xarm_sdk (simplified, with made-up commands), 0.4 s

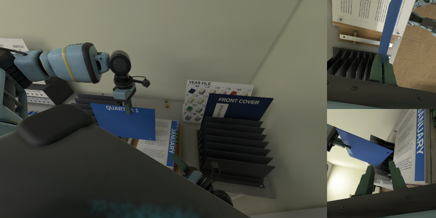R 306 98 177, 32 94 -8, 42 -22 -88, 30. L 339 355 305, -15 -5 -99, -91 -38 16, 1. Base. Head 30 45. Camera 102 41 681, 61 35 -71, 50 -87 0
right.set_servo_cartesian([306.0, 98.0, 176.6, -95.2, -27.8, -16.3])
right.set_gripper_position(235)
left.set_servo_cartesian([339.2, 355.0, 305.1, 170.9, 0.4, -67.4])
left.set_gripper_position(11)
base.move(0.0, 0.0, 0.0)
head.move(30.0, 45.1)

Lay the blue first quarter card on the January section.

right.set_servo_cartesian([335.6, 93.6, 220.0, -100.5, -47.1, -11.9])
left.set_servo_cartesian([374.7, 275.8, 314.4, 171.6, 4.7, -78.5])
left.set_gripper_position(0)
